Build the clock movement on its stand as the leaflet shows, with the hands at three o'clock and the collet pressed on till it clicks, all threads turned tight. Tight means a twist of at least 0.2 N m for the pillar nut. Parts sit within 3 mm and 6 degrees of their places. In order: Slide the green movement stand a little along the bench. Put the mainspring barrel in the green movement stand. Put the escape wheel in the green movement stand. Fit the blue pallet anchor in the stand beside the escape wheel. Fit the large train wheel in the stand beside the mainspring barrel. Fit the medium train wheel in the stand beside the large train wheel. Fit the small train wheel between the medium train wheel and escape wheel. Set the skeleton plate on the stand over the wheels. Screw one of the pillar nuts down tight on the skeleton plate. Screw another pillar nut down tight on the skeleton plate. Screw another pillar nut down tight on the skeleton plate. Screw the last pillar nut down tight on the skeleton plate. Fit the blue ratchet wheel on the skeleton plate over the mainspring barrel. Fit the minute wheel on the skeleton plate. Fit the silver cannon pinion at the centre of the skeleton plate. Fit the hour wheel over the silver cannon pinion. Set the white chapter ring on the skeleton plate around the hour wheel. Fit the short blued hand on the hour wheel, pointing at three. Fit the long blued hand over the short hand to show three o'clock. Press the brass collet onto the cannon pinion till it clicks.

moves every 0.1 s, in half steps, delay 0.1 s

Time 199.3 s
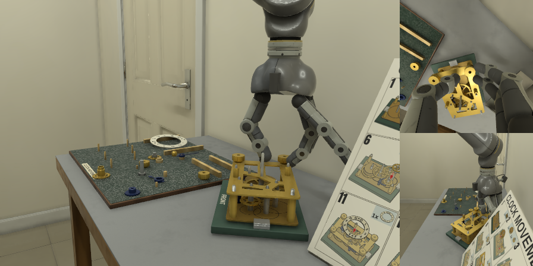C513 R537544397500600500588500453026t500474676i530525678m500523678r470625657e451424394

R528498524m500501500
R524498544m500503501
R530500545t500507499
R497502534t500509498
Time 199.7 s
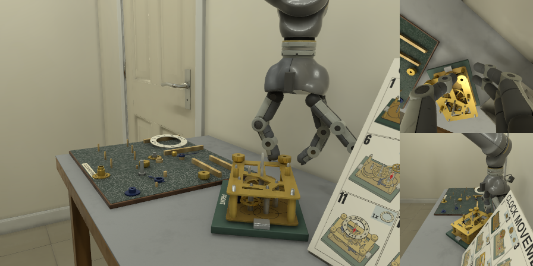C513 R543544402500600500589500454032t500467677i530524678m500523678r470625657e456429393

R455498530t500509498
R449496508t500505499
R472500476t500500499
R478504457t500498500e488482498
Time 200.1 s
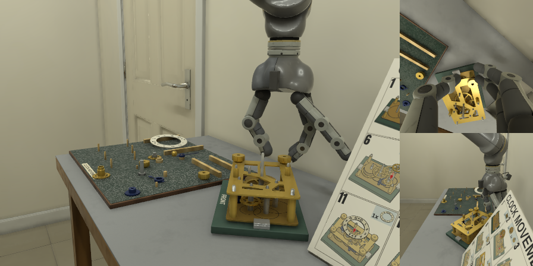C513 R538544405501600500589499454032t500476676i530524678m500532680r470625657e452427395

R474502460m500490498e488484500
R496500479m500490497
R525502489m500491497
R524500493i500497499m500493498
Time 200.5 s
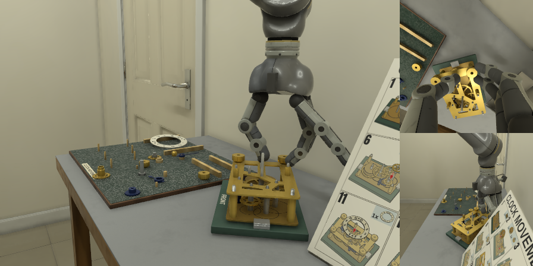C513 R536544399500600500588500453027t500474675i530526679m500524678r470625657e450424394

R509498496m500498500
R500500500m500502501
Rm500504501
hold
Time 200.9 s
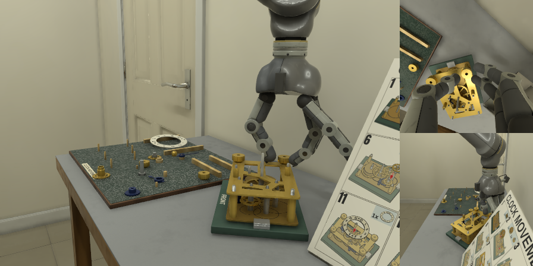C513 R538544398500600500588500453024t500474675i530524678m500522678r470625657e453425394

hold
R511498486
R523500476
R521500496
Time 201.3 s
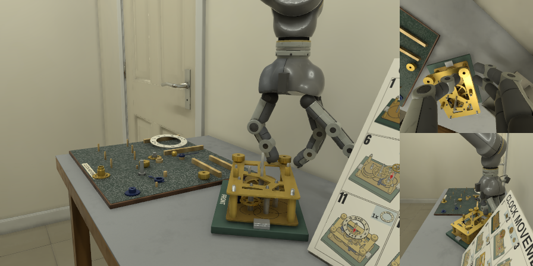C513 R540544396500600500588500453027t500473676i530524678m500524678r470625657e454426393

R517500526
R524500544
R530500545t500507499
R497502536t500509498
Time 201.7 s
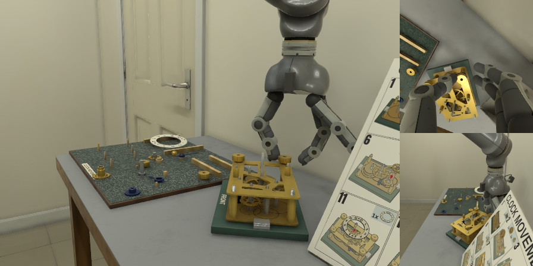C513 R543544402500600500589500454033t500467677i530524678m500524678r470625657e456429393

R455500530t500509498
R452496506t500504499
R472498476t500500501
R478502457t500498501m500494499e488480498
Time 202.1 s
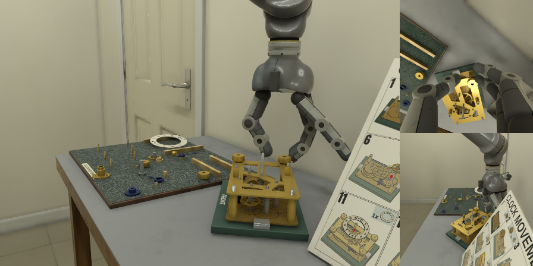C513 R538544405501600500589499454033t500475675i530524678m500532680r470625657e452427395

R476502458m500490498e490484498
R509500465t500499500m500489498
R546500467m500492498
R547500491m500498499
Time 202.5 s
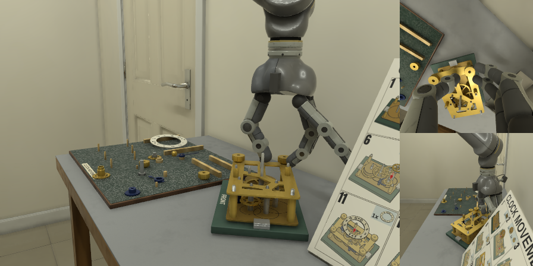C513 R539544396500600500588500453024t500474676i530525678m500522678r470625657e454425393

R526500524m500502500
R524498544
R530502545t500507498
R497504536t500509498
